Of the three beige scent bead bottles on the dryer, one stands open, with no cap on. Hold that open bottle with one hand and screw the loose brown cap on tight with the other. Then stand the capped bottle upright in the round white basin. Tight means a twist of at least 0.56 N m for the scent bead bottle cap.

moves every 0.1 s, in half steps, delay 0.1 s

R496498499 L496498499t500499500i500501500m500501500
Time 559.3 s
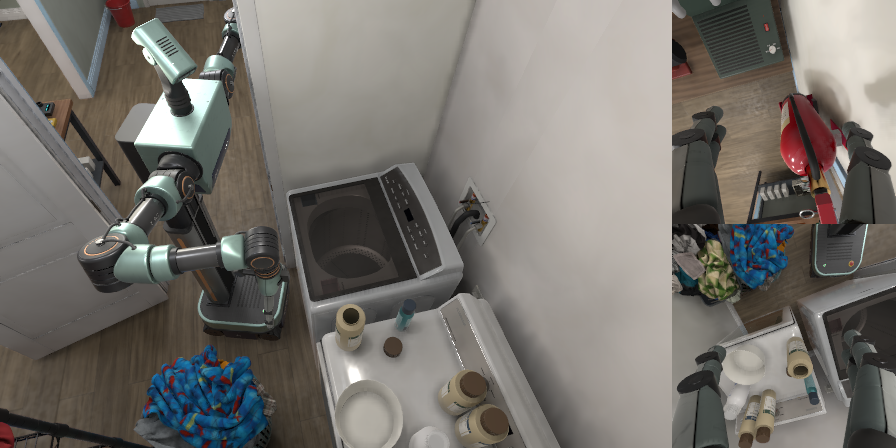C555 R463727351500600500507500600126t500425646i512574647m488574647e383675345 L484733618500600500492500400126t500575645i512426647m488426647e405690618

R499502502502498499500 L495500505498498501500t500491500i500509500m500509500
R504508507504496499500 L492502515496494501500t500488500i500512500m500512500
R511516516507490496500 L490504530495490504500t500489500i500511500m500511500
R519524524511486495500 L486506546491484507500t500491500i500511500m500511500
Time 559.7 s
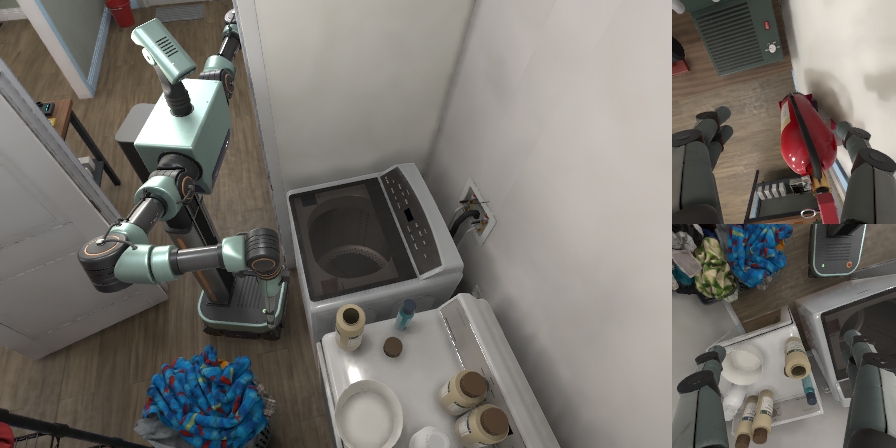C555 R463728351501600502505498600126t500425646i512574647m488574647e383675345 L483733619499600498495498400112t500566646i512436647m488436647e406691618

R526536534516480491500 L478508562490478507500t500493500i500504500m500504500
R532544541520478488500 L474512568487474506500t500494500i500504500m500504500
R536554546523478485500 L466516572486474508500t500497500i500499500m500499500
R538560547526480482500 L461516574484472509500t500496501i500509500m500509500
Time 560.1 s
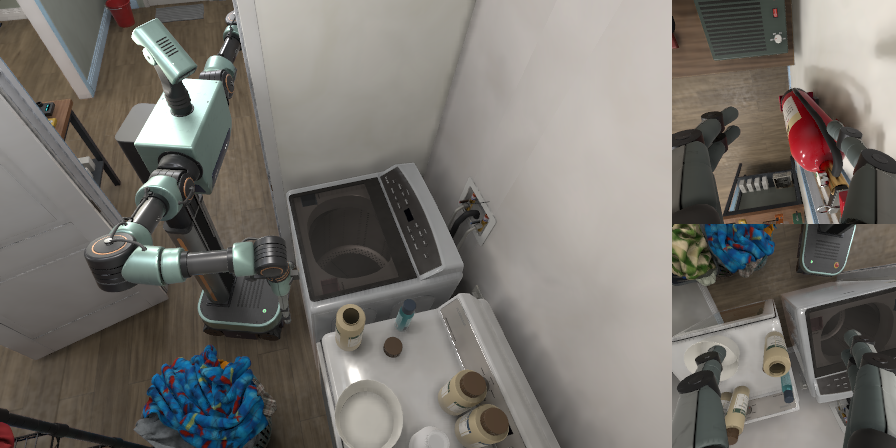C555 R470736359506599514491487599126t500425646i512574647m488574647e386675345 L479736632496599489511490401097t500557646i512442647m488442647e406693618

R537566542530486481500 L455518569484472509500t500501500i500503500m500503500
R532566532531492479500 L452522564485472506500t500499500
R526568526532498481500 L446526559485472506500t500483499i500511500m500511500
R521568523534502480500 L441534556486472508500t500499499i500499499m500499499
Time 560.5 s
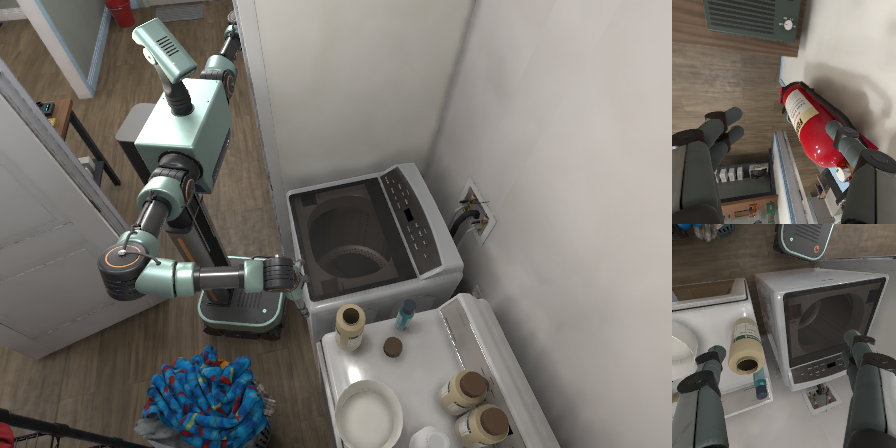C555 R479751369518591538479466592126t500425646i512574647m488574647e389686342 L469741647494596474534478409088t500553646i512448647m488448647e407694618

R517564522532506482500 L435544550486474510500t500494500i500506500m500506500
R512558521531508485500 L431556543484474511500t500508500i500494500m500494500
R511556524528506488500 L428568531485476513500t500505500i500496500m500496500
R509556533529506485500 L425578521485480515500e504534501
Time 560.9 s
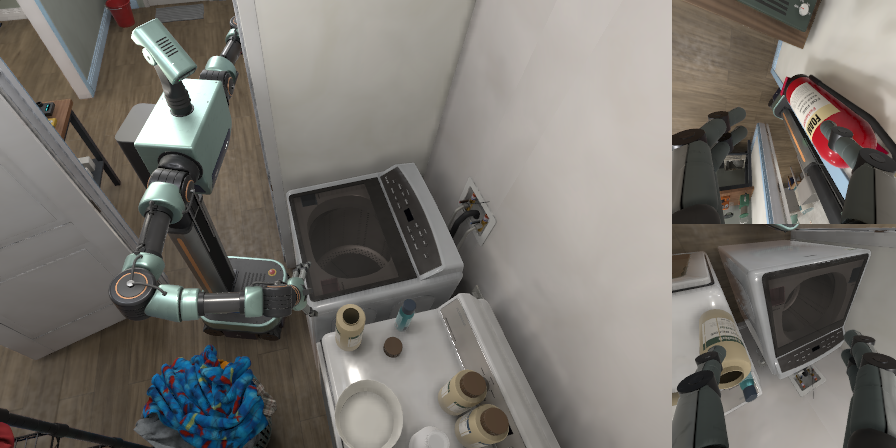C555 R482764374529578556478449583126t500425646i512574647m488574647e386708340 L456752656492592462552471420087t500553646i512448647m488448647e408700618

R511558538529504484500e484594515 L427584508484486515500e498528501
R510560541529504479500 L427588498484488517500
R508560543528502475500 L428588489486490516500
R506554542523502471500 L428584481485492515500
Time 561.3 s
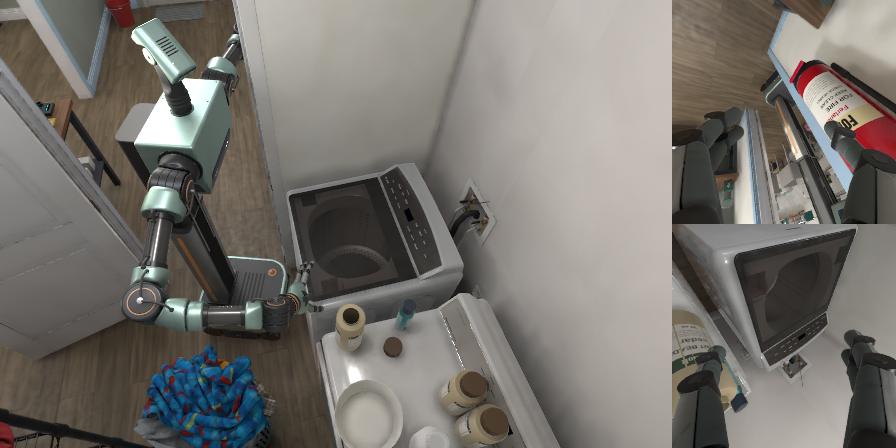C555 R485774381539562568473438573126t500425646i512574647m488574647e384723343 L443768657487587452562469428091t500555646i512446647m488446647e408705618

R502552537518504468500 L426584473483494513500
R499546527512506468500 L427580469482494511500
R497542520505510467500 L425578463481494507500
R497540511499514469500 L425576455479492506500
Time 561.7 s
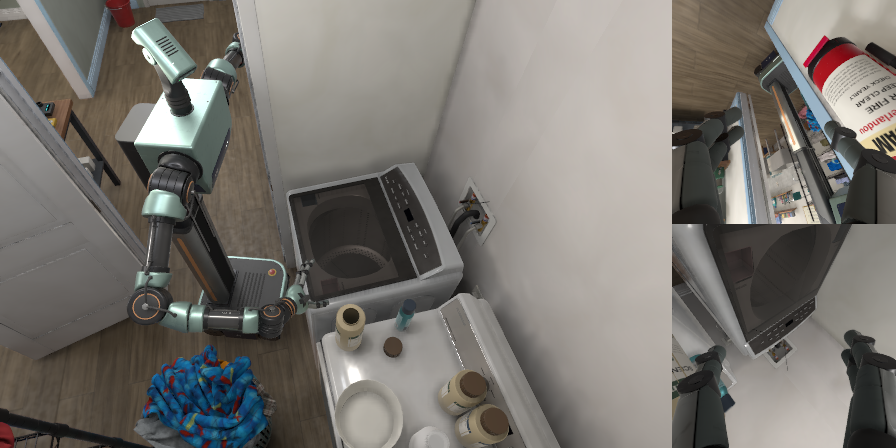C555 R487785389555542572459438567126t500425646i512574647m488574647e377740349 L426788650483578440569466436091t500555646i512446647m488446647e402717618

R495538504494518471500 L425570449478492504500
R495540495490522474500 L425568442475490501500
R493538491487528477500 L426564438474488497500
R493534490485530484500 L433560432473486493500
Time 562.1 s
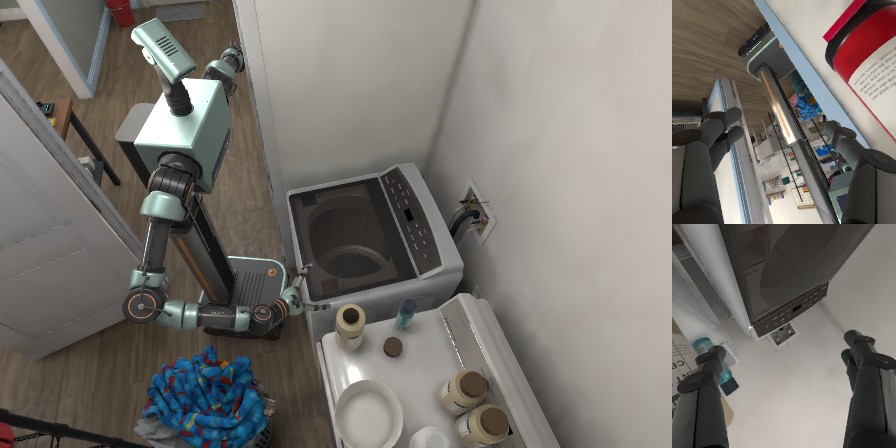C555 R486793389570534562459448575126t500425646i512574647m488574647e372744352 L413800640486568428573458446091t500555646i512446647m488446647e396723617

R492528488487534489500 L436556422472484489500
R494520487488536493500 L441550417471482487500
R494512487490538494500 L450544410473482485500
R498504486493536496500 L459540406472480483500
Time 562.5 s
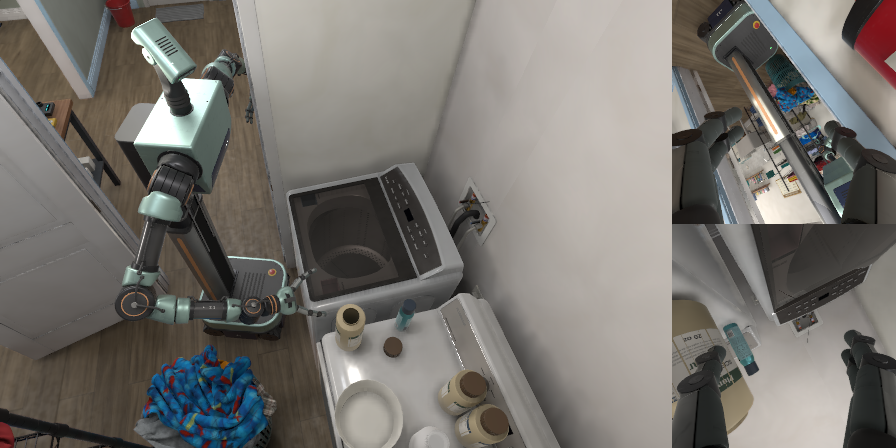C555 R486798386587533536478460589126t500425646i512574647m488574647e363746356 L399812622502550413574441467091t500555646i512446647m488446647e382733613

R499500482493538498500 L465536400472478483500
R500490479493538496500 L473530398472478483500
R501484475492538494500 L480524393474476482500
R504480470492536494500 L486518392476476482500
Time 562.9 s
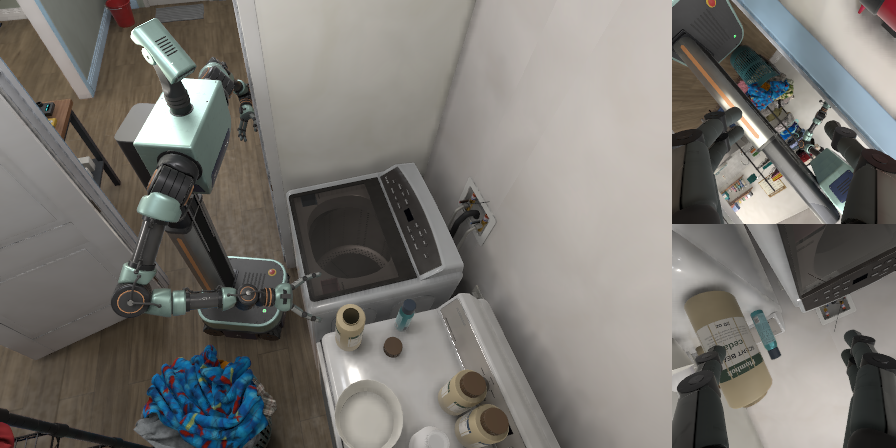C555 R486797381594532510502465594126t500425646i512574647m488574647e358749360 L394819600521531407569428492091t500555646i512446647m488446647e369738607

R507480467488536495500 L492514390477474484500
R510482464484534496500 L495510389477474486500
R512486463481534499500 L501506387480472487500
R517492464480530502500 L506502388480472487500
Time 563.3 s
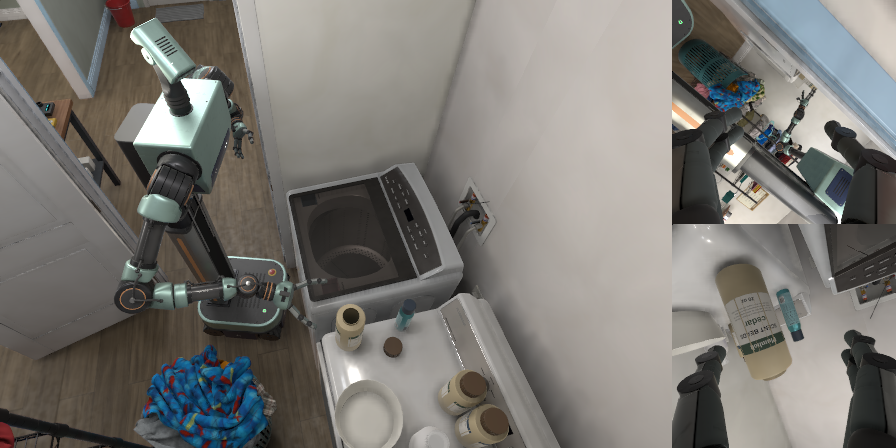C555 R488793373594529484524475594126t500425646i512574647m488574647e357757367 L393821578541512410560422517091t500555646i512446647m488446647e357742599

R520496469479526506500 L511500387482472487500
R522500475479520508500 L517496393484472488500
R525504485480516512500 L520494403485476492500
R525506493483514513500 L522492417488478493500
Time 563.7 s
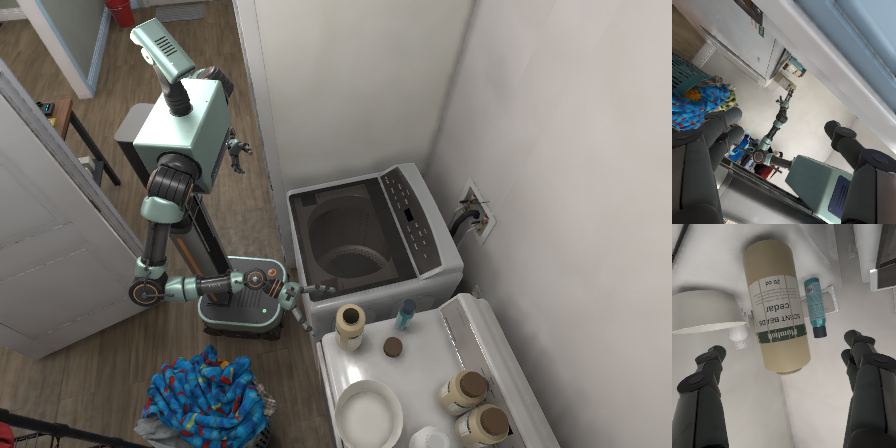C555 R492793368588531465540490591126t500425646i512574647m488574647e362768378 L397820555559497419548421538091t500555646i512446647m488446647e345746586

R523506500487510512500 L520492438492484494500
R520504503490504509500 L515494458495490497500
R513502502493502506500 L510496476498494499500
R505500503 L504498491
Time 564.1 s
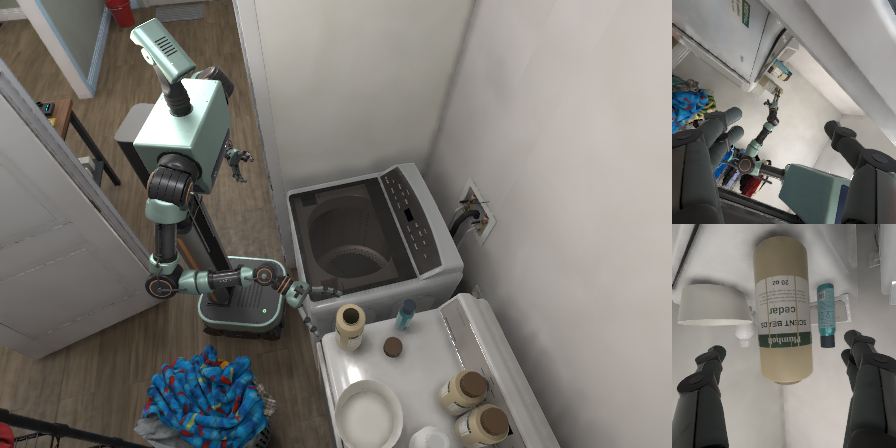C555 R496794368584534458544500590126t500425646i512574647m488574647e367774386 L400819546566492425542421545091t500555646i512446647m488446647e341747580

hold
hold
hold
R511498495t500505500i500495500m500495500 L505498488498498499500
R523498487 L509496474496494499500
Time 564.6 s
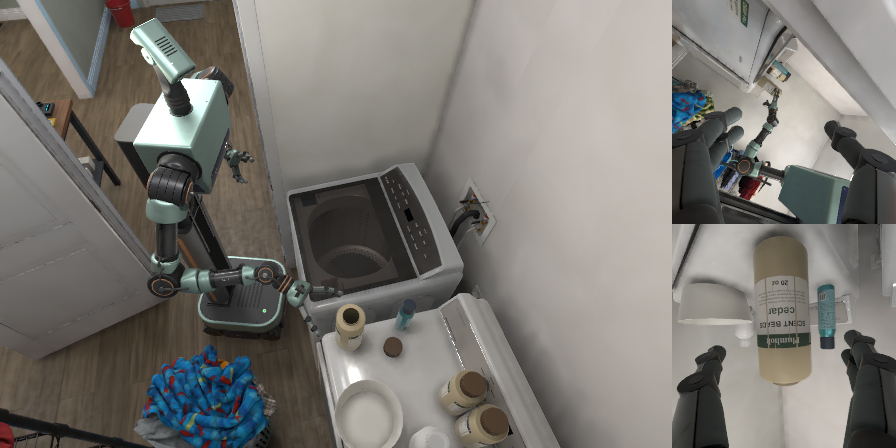C555 R496794368584534458545500590126t500425646i512574647m488574647e367774386 L400819545566492425541421545091t500555646i512446647m488446647e340747579

R538500479 L521490457495490497500
R547500474t500504500i500496500m500496500 L529486442493486498500
R551498473i500496500m500496500 L544478427491480496500
R551498473t500503500i500496500m500496500 L555472422488474495500
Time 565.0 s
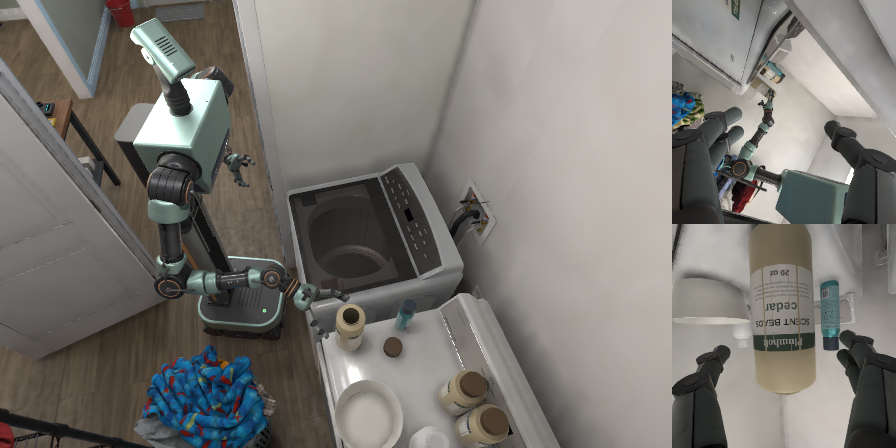C555 R503794364584534458545500590120t500431646i512568647m488568647e374775386 L404817537571488430537422551091t500555646i512446647m488446647e337749573

R542498478t500503500i500496500m500496500 L570464424488470495500
R529498485t500503500i500496500m500496500 L580458429490470494500
R514498492t500503500i500496500m500496500 L588456444491470496500
Rt500503500i500496500m500496500 L596456456491470496500
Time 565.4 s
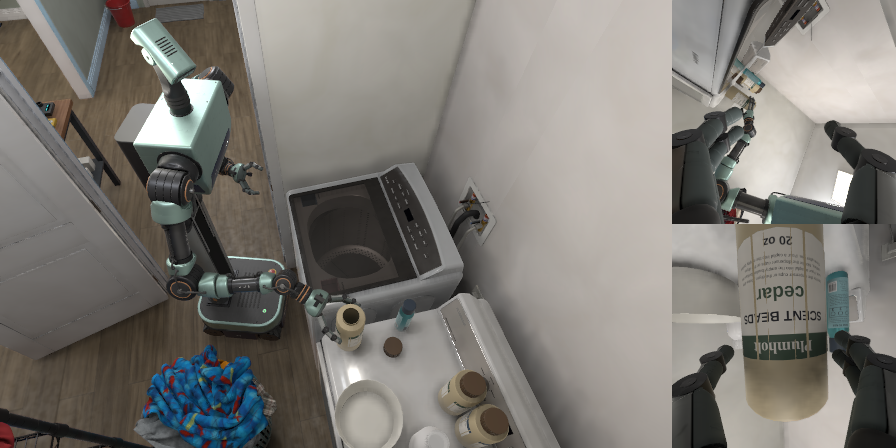C555 R512794359584534458545500590110t500435646i512562647m488562647e383776385 L421809520584479450521426564091t500555646i512446647m488446647e332752550

Rt500503500i500496500m500496500 L599460474493474496500
Rt500503500i500496500m500496500 L606464484493476498500
Rt500503500i500496500m500496500 L610472494494480500500
Rt500503500i500496500m500496500 L610478498494482502500
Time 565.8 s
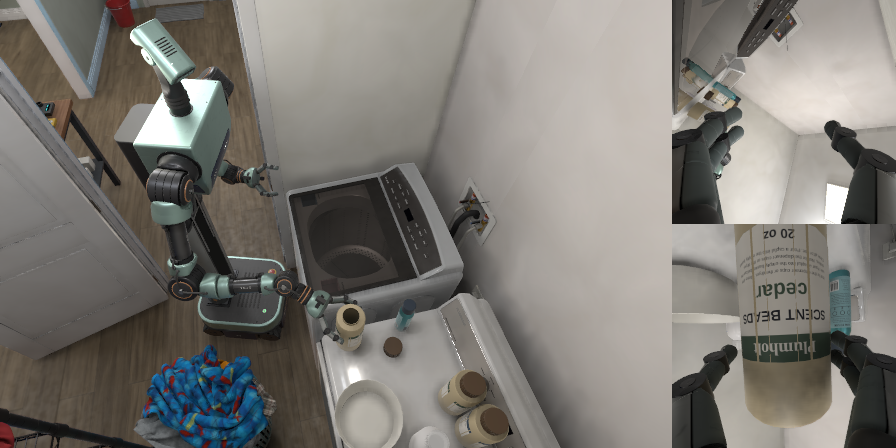C555 R512794359584534458545500590101t500439646i512557647m488557647e383776385 L442801515591475468506430571091t500555646i512446647m488446647e336758537

Rt500503500i500496500m500496500 L609486504495484504500
Rt500503500i500496500m500496500 L610490506495488505500
R499498502t500503500i500496500m500496500 L612496508496490509500
Rt500504500i500501500m500496500 L610500508497490511500
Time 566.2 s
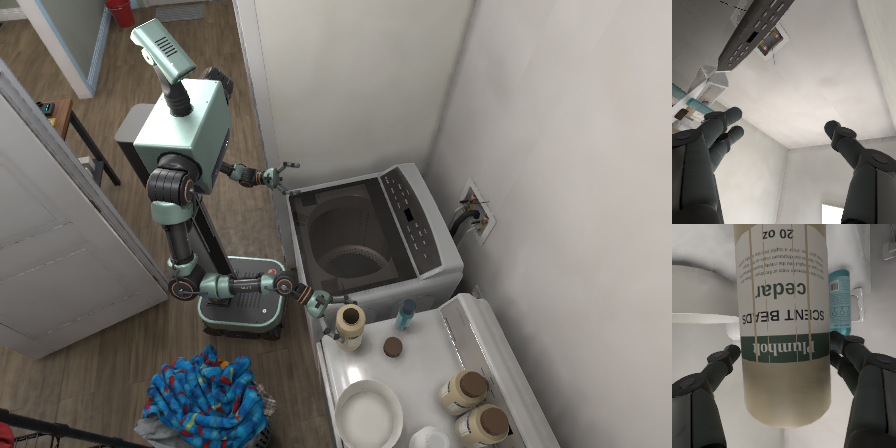C555 R512794359584534458545500590094t500443646i512554647m488553647e383776385 L466798516595476478501432574091t500555646i512446647m488446647e347768532

Rm500496500 L613506509498490513500
Rt500504500m500496500 L613510509497490518500
Rm500501500 L611512510498490521500
Rt500503500i500497500m500497500 L611512510496490524500
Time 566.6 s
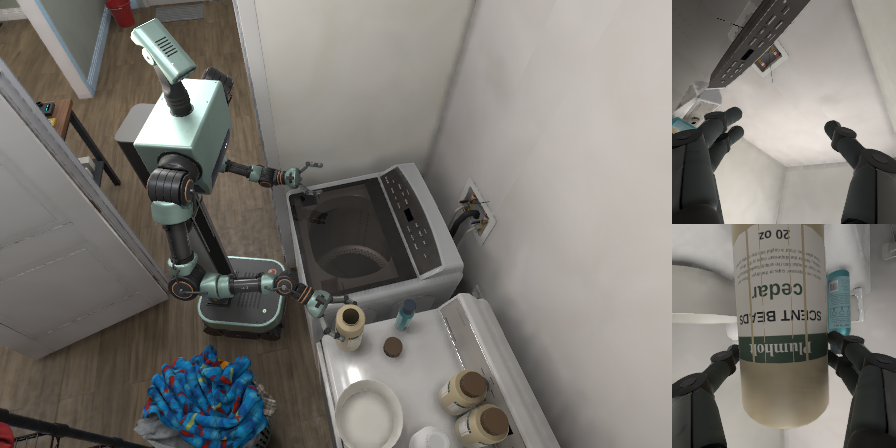C555 R512794359584534458545500590090t500446646i512555647m488551647e383776385 L486800517597484484502434575091t500555646i512446647m488446647e358775531

Rt500514500i500488501m500488500 L610514508496490524500
R498496501t500525498i500480500m500479499 L608512507497490526500
R499486502t500529497i500478499m500476498 L605510505496490530500
R497472505500498500500t500530496i500478498m500475497 L602506506497490532500
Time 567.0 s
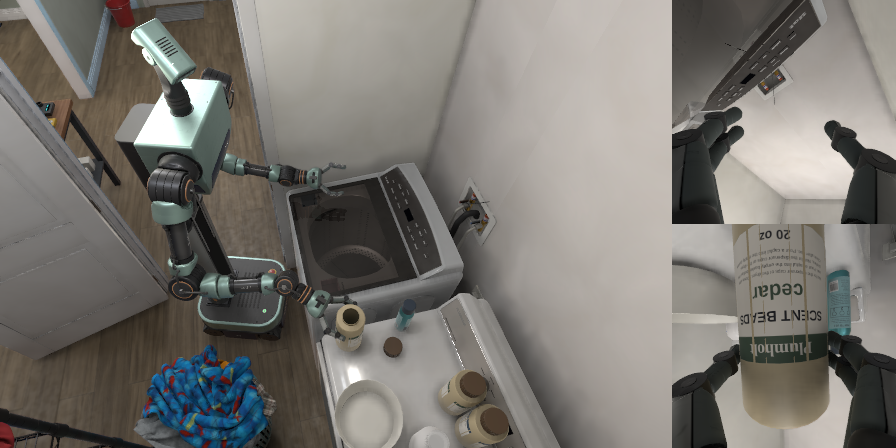C555 R512794359584534458545500589085t500449646i512551647m488549647e383776385 L513803519600503492508437577091t500555646i512446647m488446647e380782529

R501456518500494500500t500530496i500478498m500475497 L595502504495490533500
R502450535500488500500m500476498 L590498501495492533500
R505460563500476500500 L584490501494492531500
R508482585500468500500 L577484501495494533500
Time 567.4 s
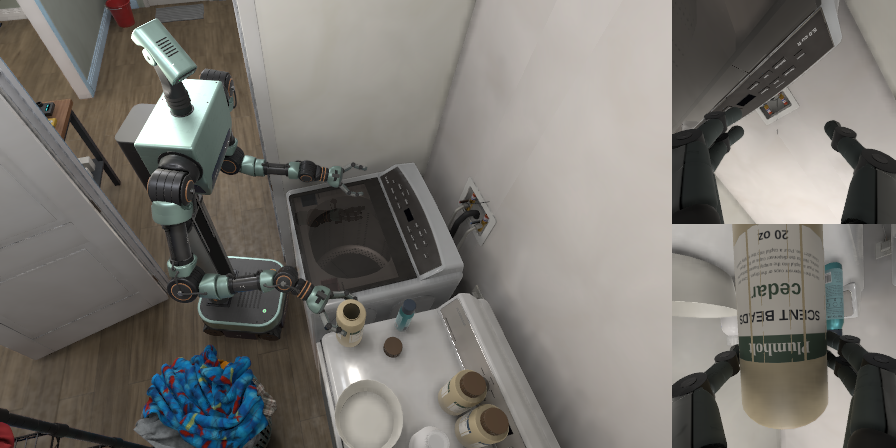C555 R513786364586534463539500592083t500449646i512550647m488548646e383775383 L533804519597525498517442580091t500555646i512446647m488446647e400783527

R509494597500464500500 L570478497495494533500
R510494601499462498500 L563474495495494533500
R510496601499462498500 L554470491493494533500
R510498599501462498500 L546466487493494535500
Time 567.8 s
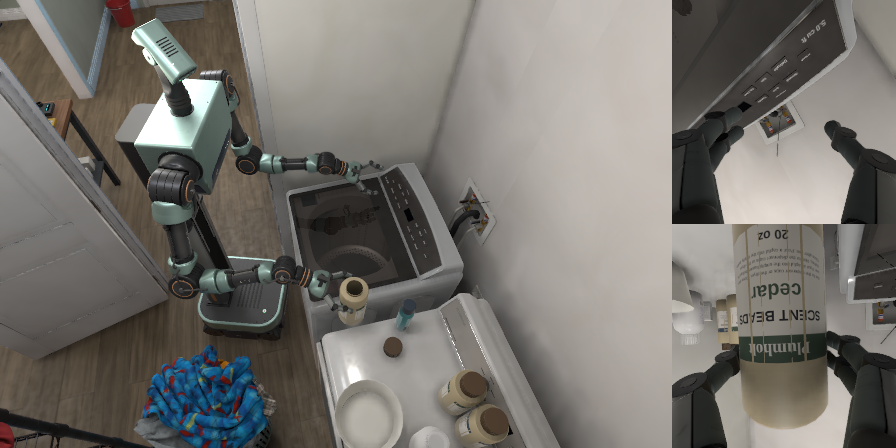C555 R516785384593534486514500599083t500449646i512550647m488548646e382778390 L548801518589546500526450583091t500555646i512446647m488446647e419779525

R510496601501462498500 L540458480493494535500
R509496597499462498500 L531458477493492535500
R510496599501462498500 L523452473492492538500
R509498597501462498500 L514452469493492540500
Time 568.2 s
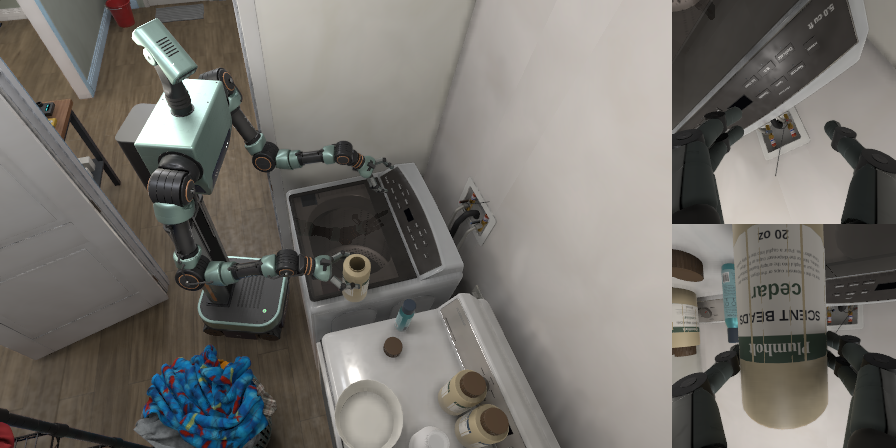C555 R518785402594533508491500600083t500449646i512550647m488548646e384781397 L555794514577564501532460586091t500555646i512446647m488446647e432773522

R509500597501462496500 L506446463491492540500
R508504587500466494500 L499446459492492538500
R505518567501474496500 L494442456492490538500
R501534546499482498500 L486438452492490538500
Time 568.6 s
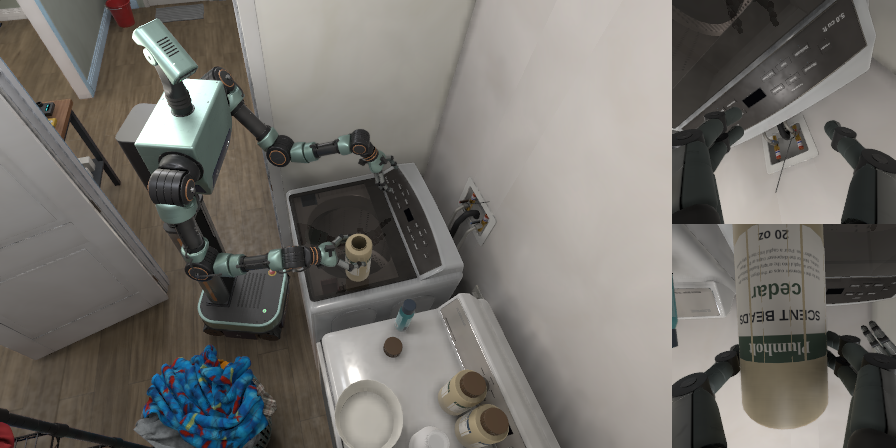C555 R521786424589530534464500593083t500449646i512550647m488548646e390783408 L557783505553585501536476590091t500555646i512446647m488446647e452755517

R498540521 L480438452492492538500
R498538507500496500500 L475434449494492537500
R498532501 L472432452494490537500
R498524499 L468434455493490535500
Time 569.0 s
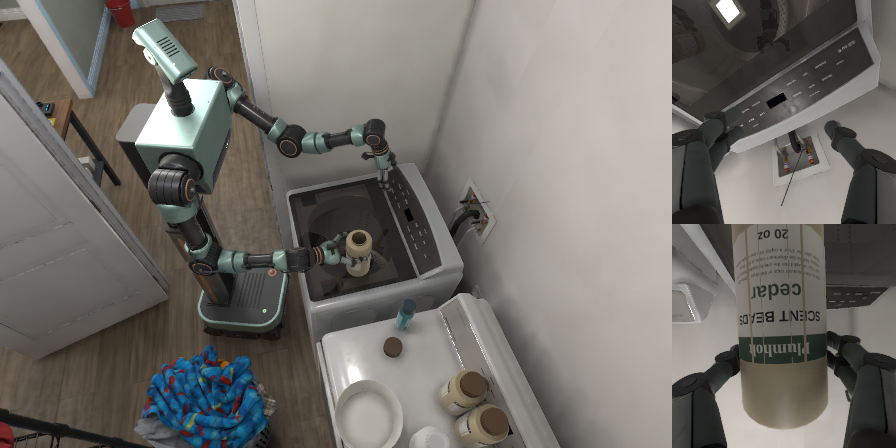C555 R521794429587529540458500591083t500449646i512550647m488548646e390783411 L552771495529596500534490593091t500555646i512446647m488446647e463737513

R496514501 L467438466494492531500
L468450476497494526500
L477462484499494519500
L482472488499496513500
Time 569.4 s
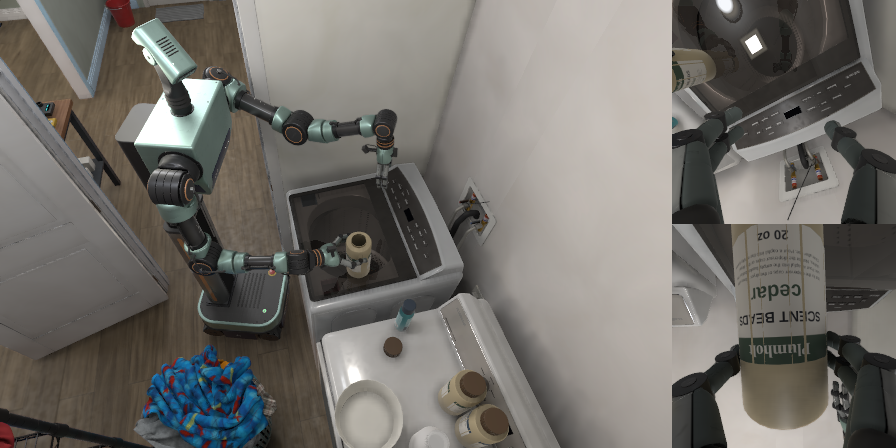C555 R521796429587528540458501591083t500449646i512550647m488548646e390783411 L546759488509600498530499596091t500555646i512446647m488446647e468722512

L488488495500498506500
hold
L498498501
hold
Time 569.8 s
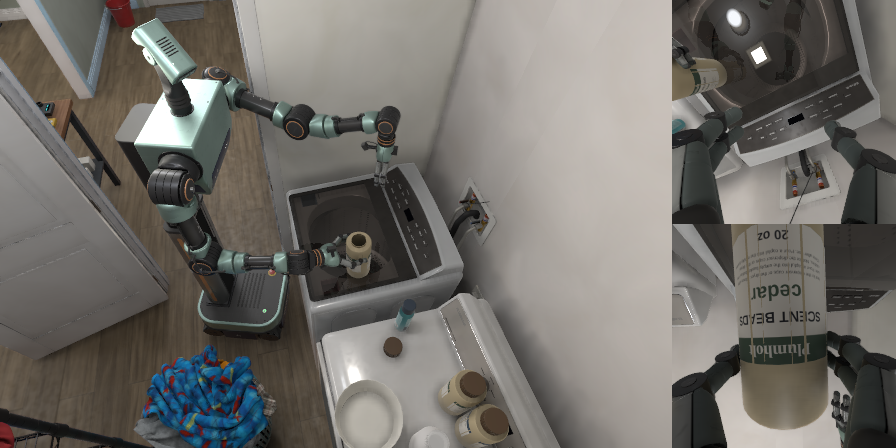C555 R521796429587528540458501591083t500449646i512550647m488548646e390783411 L544757487504600498528500596091t500555646i512446647m488446647e468720512

hold
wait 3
L496498501
hold
hold
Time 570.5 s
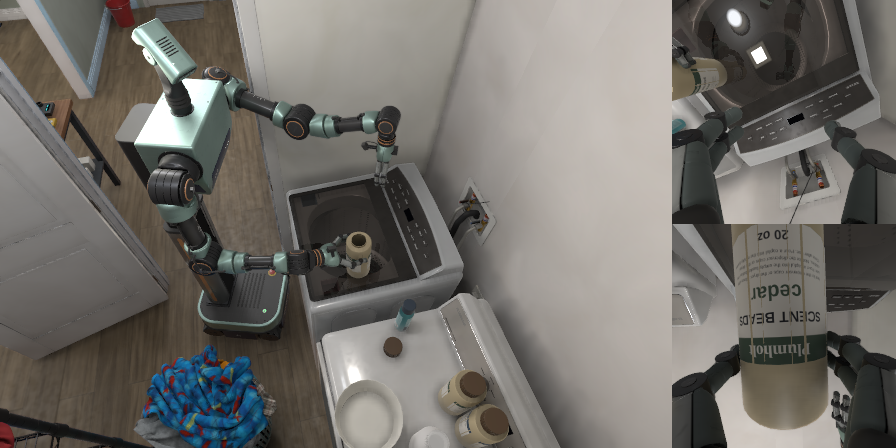C555 R521796429587528540458501591083t500449646i512550647m488548646e390783411 L544757487505600498528500596091t500555646i512446647m488446647e468720512

hold
R496504499t500515500i500489500m500488500
R496500499t500499500i500500501m500500501
Rt500498500i500501500m500501500
Rt500498500i500502500m500502500
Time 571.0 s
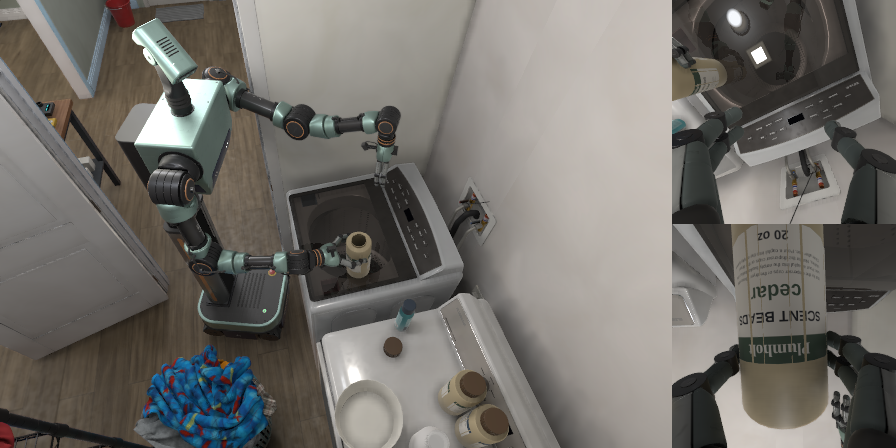C555 R521796428587529540458501591087t500446646i512552647m488550647e390783411 L544757487504600498528500596091t500555646i512446647m488446647e468720512

Rt500497500i500503500m500503500
Rt500493500i500507500m500508500
Rt500489500i500512500m500514500
R498496501t500492500i500508500m500510500
